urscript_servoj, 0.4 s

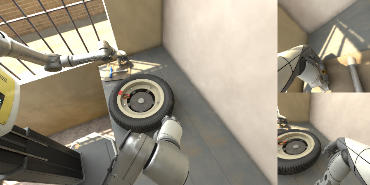R joints 16 39 -2 116 66 -85 8, 567 -288 256, -17 30 -94, 87 50 0, 80, tips 11 2 134, 25 99 135, 7 99 135, -11 100 131. L joints 11 29 -14 83 18 -52 21, 629 417 17, 0 0 -100, -100 -8 0, 7, tips 17 -34 122, 18 -68 124, 7 -47 80, -11 -43 72. Torso joints 887. Base. Camera 481 -449 768, 15 58 -80, 91 -40 -12
servoj([0.2814, 0.6824, -0.0419, 2.0274, 1.1536, -1.4819, 0.1391]) # right
rq_move(57) # right
set_thumb([0.011, 0.002, 0.134]) # right
set_index([0.025, 0.099, 0.135]) # right
set_middle([0.007, 0.099, 0.135]) # right
set_ring([-0.011, 0.100, 0.131]) # right
servoj([0.1953, 0.5011, -0.2383, 1.4456, 0.3141, -0.9115, 0.3609]) # left
rq_move(237) # left
set_thumb([0.017, -0.034, 0.122]) # left
set_index([0.018, -0.068, 0.124]) # left
set_middle([0.007, -0.047, 0.080]) # left
set_ring([-0.011, -0.043, 0.072]) # left
set_torso([0.887])
set_base([0.000, 0.000, 0.0000])

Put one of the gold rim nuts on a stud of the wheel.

rq_move(58) # right
set_thumb([0.011, 0.003, 0.134]) # right
rq_move(255) # left
set_thumb([0.018, -0.039, 0.122]) # left
set_index([0.019, -0.060, 0.124]) # left
set_ring([-0.011, -0.043, 0.071]) # left
set_base([0.000, 0.000, -0.0004])
